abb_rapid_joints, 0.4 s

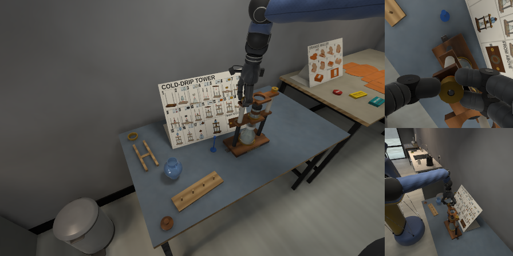R joints 123 48 -123 107 -77 18 159, 738 -359 323, 0 0 -100, 97 -26 0, 18, tips 0 -20 158, 15 16 159, -15 24 160. Torso joints 674. Base. Head -10 43. Camera 137 -21 775, 72 -13 -69, -18 -98 0
MoveAbsJ [123.2,48.3,-123.0,106.7,-77.3,18.0,158.9], vmax, fine, tool0;
g_MoveTo 17.8;
Set_thumb [0.0,-20.4,157.9];
Set_index [15.2,16.2,159.3];
Set_middle [-15.2,23.7,160.2];
Set_torso [674.2];
Set_base [0.0,0.0,0.0];
Set_head [-10.2,43.1];

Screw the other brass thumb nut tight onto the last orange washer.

MoveAbsJ [124.7,47.7,-125.6,106.6,-75.6,19.2,126.1], vmax, fine, tool0;
g_MoveTo 26.0;
Set_thumb [0.0,-25.0,157.6];
Set_index [15.2,19.7,159.2];
Set_middle [-15.2,27.2,160.2];
